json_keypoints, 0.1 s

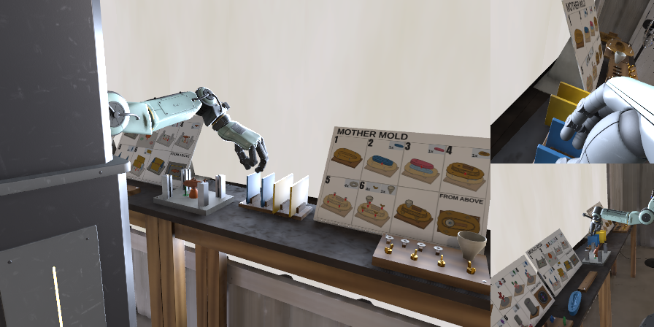R 73 -670 133, 6 -34 -94, -97 -25 3, 22, tips 20 35 148, 31 76 150, 8 76 149, -13 48 79. Base. Camera -681 118 402, 69 -69 -23, -70 -71 1
{"arm": {"points": [65.9, -629.3, 245.9, 93.0, -664.6, 132.6, 52.6, -675.1, 133.9], "thumb": [19.7, 35.2, 148.4], "index": [30.6, 76.0, 149.9], "middle": [8.3, 76.2, 149.2], "ring": [-13.3, 47.8, 79.4]}, "base": [0.0, 0.0, 0.000]}

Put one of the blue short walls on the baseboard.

{"arm": {"points": [66.0, -629.6, 243.8, 93.1, -664.7, 130.3, 52.5, -675.3, 131.7], "thumb": [19.7, 35.6, 148.5], "index": [30.6, 76.8, 149.1], "middle": [8.3, 76.6, 150.5], "ring": [-13.3, 48.8, 79.6]}}
